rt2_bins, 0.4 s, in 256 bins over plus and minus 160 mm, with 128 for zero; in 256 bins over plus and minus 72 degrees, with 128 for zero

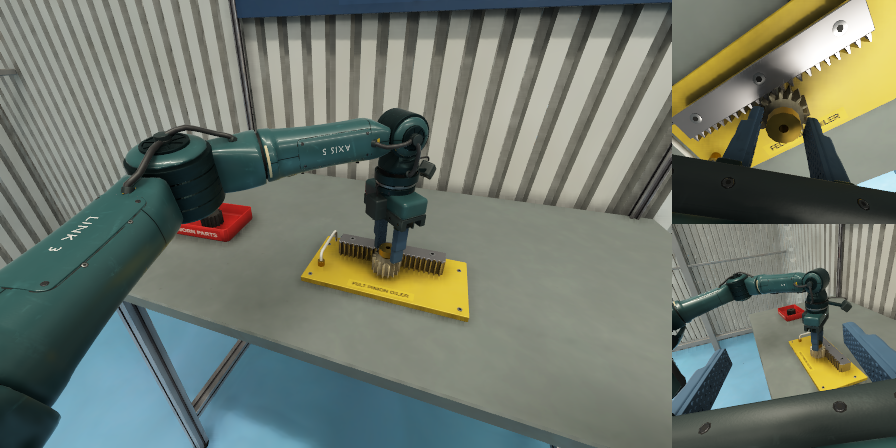R 367 -228 295, 28 96 -7, 96 -27 10, 110. L 553 79 69, 0 0 -100, -70 -71 0, 40. Base. Camera 114 29 382, 81 28 -52, 32 -95 0

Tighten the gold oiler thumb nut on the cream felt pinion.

0 128 128 128 128 128 128 0 128 128 128 128 128 214 161 128 128 128
